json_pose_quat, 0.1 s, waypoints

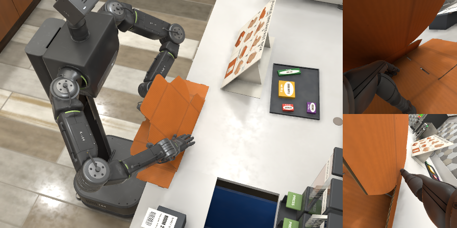R 447 -130 931, 1 -1 -100, 25 97 -1, 24, tips 48 86 63, 22 118 85, 3 129 86, -15 123 81, -33 102 73. L 353 -34 908, -5 -33 -94, -98 17 -1, 81, tips 13 10 103, 18 -89 104, 4 -88 105, -10 -90 102, -24 -88 86. Base. Camera 698 -845 2323, -20 53 -83, 95 30 -3
{"right": {"position": [0.447, -0.130, 0.931], "rotation": [0.004, 0.127, 0.992, -0.004], "gripper": 0.024, "thumb": [0.048, 0.086, 0.063], "index": [0.022, 0.118, 0.085], "middle": [0.003, 0.129, 0.086], "ring": [-0.015, 0.123, 0.081], "little": [-0.033, 0.102, 0.073]}, "left": {"position": [0.353, -0.034, 0.908], "rotation": [0.125, 0.633, -0.756, 0.112], "gripper": 0.081, "thumb": [0.013, 0.010, 0.103], "index": [0.018, -0.089, 0.104], "middle": [0.004, -0.088, 0.105], "ring": [-0.010, -0.090, 0.102], "little": [-0.024, -0.088, 0.086]}, "base": [0.000, 0.000, 0.000]}

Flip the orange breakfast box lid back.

{"right": {"position": [0.471, -0.130, 0.938], "rotation": [0.018, 0.120, 0.991, 0.057], "gripper": 0.026, "thumb": [0.052, 0.085, 0.062], "index": [0.022, 0.120, 0.082], "middle": [0.003, 0.129, 0.085], "ring": [-0.015, 0.124, 0.080], "little": [-0.033, 0.103, 0.072]}, "left": {"position": [0.352, -0.035, 0.901], "rotation": [0.132, 0.634, -0.754, 0.109], "thumb": [0.012, 0.010, 0.103], "middle": [0.002, -0.090, 0.105], "ring": [-0.012, -0.080, 0.104]}}
